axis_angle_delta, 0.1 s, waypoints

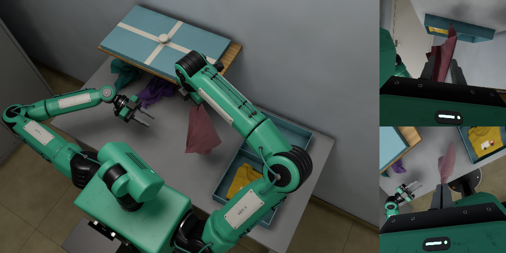R 416 -13 524, 8 9 -99, -34 -93 -11, 2. L 402 222 235, 5 -93 -37, 100 5 0, 34. Base. Camera -96 -393 1452, 39 32 -86, 52 -85 -8

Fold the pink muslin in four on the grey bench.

right position: 0.2 -0.1 0.0; rotation: 0.21 0.07 -0.98 4.0; gripper: 0.0
left position: 0.1 -0.3 -0.1; rotation: -0.86 -0.49 0.14 0.7
base: 0.0 0.0 0.0
